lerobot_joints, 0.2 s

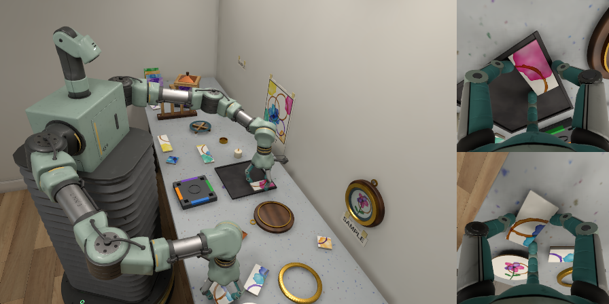R joints 76 40 -83 74 -132 102 139, 583 -306 14, 0 0 -100, 74 67 0, 63, tips 0 -40 147, 34 20 146, -33 19 146. L joints 82 25 -92 57 -117 90 -52, 648 200 25, 6 -9 -99, 55 -83 11, 71, tips 0 44 147, 37 -22 146, -38 -23 146. Torso joints 329. Base. Camera 642 -789 876, -12 80 -59, 98 19 6
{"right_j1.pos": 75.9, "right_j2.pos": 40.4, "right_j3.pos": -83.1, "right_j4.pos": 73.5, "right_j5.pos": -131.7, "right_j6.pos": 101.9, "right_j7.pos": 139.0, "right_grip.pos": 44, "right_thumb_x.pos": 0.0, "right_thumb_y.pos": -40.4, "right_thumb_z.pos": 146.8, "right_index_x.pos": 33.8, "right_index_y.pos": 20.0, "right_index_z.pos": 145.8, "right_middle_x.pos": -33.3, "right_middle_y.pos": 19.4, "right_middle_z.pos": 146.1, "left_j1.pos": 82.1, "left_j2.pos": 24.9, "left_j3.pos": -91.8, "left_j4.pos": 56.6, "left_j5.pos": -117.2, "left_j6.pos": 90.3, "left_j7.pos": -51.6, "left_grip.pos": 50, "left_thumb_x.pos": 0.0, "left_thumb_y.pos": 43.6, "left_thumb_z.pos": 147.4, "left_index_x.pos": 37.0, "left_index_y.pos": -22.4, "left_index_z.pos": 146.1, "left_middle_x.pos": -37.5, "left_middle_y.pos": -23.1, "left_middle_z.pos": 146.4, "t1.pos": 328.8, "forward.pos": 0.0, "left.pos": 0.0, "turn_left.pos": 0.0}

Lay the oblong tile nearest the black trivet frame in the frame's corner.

{"right_j1.pos": 77.2, "right_j2.pos": 40.9, "right_j3.pos": -83.3, "right_j4.pos": 74.6, "right_j5.pos": -131.5, "right_j6.pos": 103.4, "right_j7.pos": 138.9, "right_grip.pos": 34, "right_thumb_x.pos": 0.0, "right_thumb_y.pos": -32.4, "right_thumb_z.pos": 145.6, "right_index_x.pos": 30.8, "right_index_y.pos": 14.4, "right_index_z.pos": 144.9, "right_middle_x.pos": -31.5, "right_middle_y.pos": 14.3, "right_middle_z.pos": 145.6, "left_j1.pos": 83.5, "left_j2.pos": 25.3, "left_j3.pos": -92.0, "left_j4.pos": 57.8, "left_j5.pos": -117.0, "left_j6.pos": 91.6, "left_j7.pos": -51.6, "left_grip.pos": 59, "left_thumb_x.pos": 0.0, "left_thumb_y.pos": 50.6, "left_thumb_z.pos": 146.3, "left_index_x.pos": 43.0, "left_index_y.pos": -25.4, "left_index_z.pos": 146.1, "left_middle_x.pos": -44.6, "left_middle_y.pos": -26.0, "left_middle_z.pos": 146.3, "t1.pos": 328.7, "forward.pos": 0.2, "left.pos": 0.0, "turn_left.pos": 0.0}
